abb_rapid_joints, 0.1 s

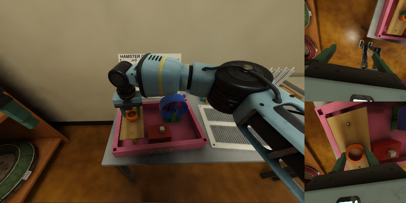R joints 125 -6 -98 70 98 -84 69, 507 98 895, 0 0 -100, 10 -99 0, 55. L joints 133 73 -66 128 119 -116 63, 335 333 1084, 0 0 -100, 0 -100 0, 110. Torso joints 374. Base. Head 0 45. Camera 207 0 1278, 71 0 -71, 0 -100 0
T_ROB_R: MoveAbsJ [124.9,-5.6,-98.1,70.0,98.1,-83.7,68.9], vmax, fine, tool0;
T_ROB_R: g_MoveTo 55.4;
T_ROB_L: MoveAbsJ [133.4,72.8,-66.1,128.3,118.5,-115.5,62.9], vmax, fine, tool0;
T_ROB_L: g_MoveTo 110.0;
Set_torso [374.1];
Set_base [0.0,0.0,0.0];
Set_head [0.0,45.1];

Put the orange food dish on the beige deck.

T_ROB_R: MoveAbsJ [124.7,-5.6,-98.2,69.9,98.0,-83.6,68.9], vmax, fine, tool0;
T_ROB_R: g_MoveTo 45.4;
Set_base [0.0,0.1,0.0];
Set_head [-0.1,45.1];
